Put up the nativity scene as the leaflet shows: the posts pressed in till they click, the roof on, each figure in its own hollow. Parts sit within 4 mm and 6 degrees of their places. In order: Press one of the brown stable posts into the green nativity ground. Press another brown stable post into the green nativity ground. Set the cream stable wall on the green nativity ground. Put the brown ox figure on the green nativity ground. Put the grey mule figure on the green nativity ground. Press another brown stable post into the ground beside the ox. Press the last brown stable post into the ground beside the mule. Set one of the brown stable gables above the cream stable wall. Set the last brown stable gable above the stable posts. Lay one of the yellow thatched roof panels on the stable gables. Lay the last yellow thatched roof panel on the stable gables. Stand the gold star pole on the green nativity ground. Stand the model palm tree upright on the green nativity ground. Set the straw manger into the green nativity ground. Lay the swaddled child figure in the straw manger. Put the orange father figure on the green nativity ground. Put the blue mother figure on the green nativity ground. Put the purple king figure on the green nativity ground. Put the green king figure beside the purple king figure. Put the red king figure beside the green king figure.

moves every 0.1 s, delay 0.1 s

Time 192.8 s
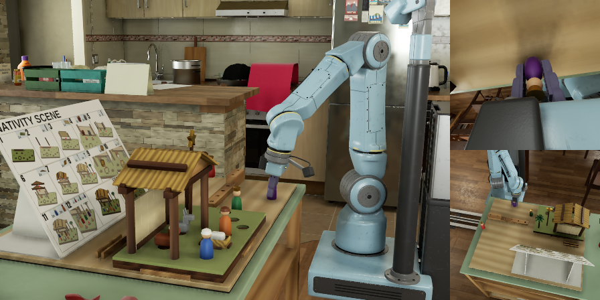C512 R531607592484599505530500595025e599512622

R495482488
R491479477
R486485465
R482493456
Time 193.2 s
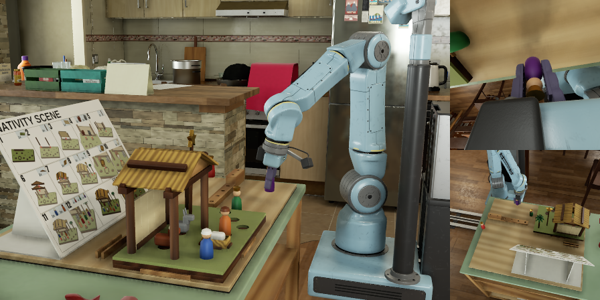C512 R529600584484599505531500595024e599512621

R480499452
R479500453
R476500454
R473500456
